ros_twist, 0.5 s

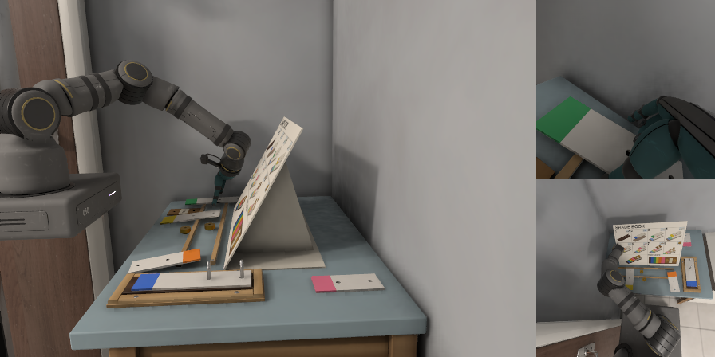R 399 350 798, -33 -1 -94, -4 100 0, 61, tips 13 -10 103, 13 89 104, 5 37 62. Base. Camera 531 -842 1101, 3 98 -20, 100 -3 -3

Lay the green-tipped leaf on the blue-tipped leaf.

twist: {linear: {x: 0.001, y: -0.006, z: -0.001}, angular: {x: 0.00, y: 0.00, z: 0.09}}
gripper: {position: 0.046}
thumb: {thumb_x: 0.000, thumb_y: 0.018, thumb_z: 0.002}
index: {index_x: 0.000, index_y: -0.020, index_z: 0.002}
middle: {middle_x: 0.000, middle_y: 0.000, middle_z: 0.000}
cmd_vel: {linear: {x: 0.000, y: 0.000}, angular: {z: 0.000}}
